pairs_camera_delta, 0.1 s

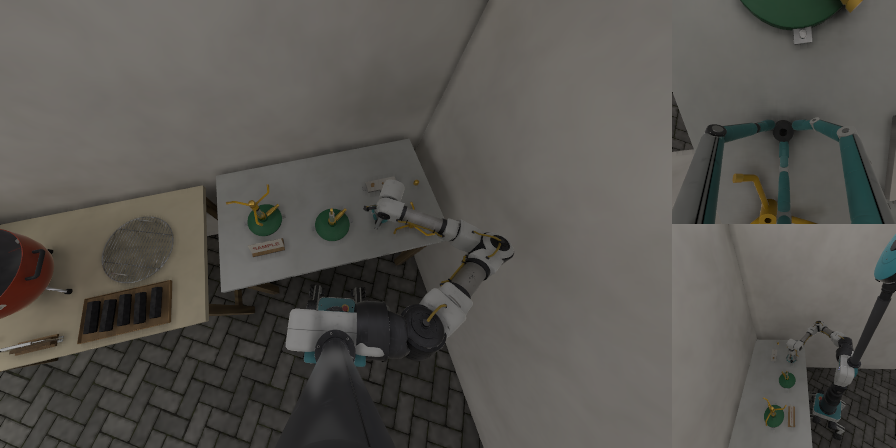R 207 -10 1092, 1 36 93, 42 -85 32, 30, tips 0 -22 200, 18 11 199, -18 10 200. Base. Camera 1029, 0 -36 -93

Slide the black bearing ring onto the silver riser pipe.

position x=+0 y=+0 z=+0 grip=-19 thumb thumb_x=+0 thumb_y=+9 thumb_z=-3 index index_x=-11 index_y=-7 index_z=-4 middle middle_x=+11 middle_y=-7 middle_z=-4 | base forward=+0 left=+0 turn_left=+0.0
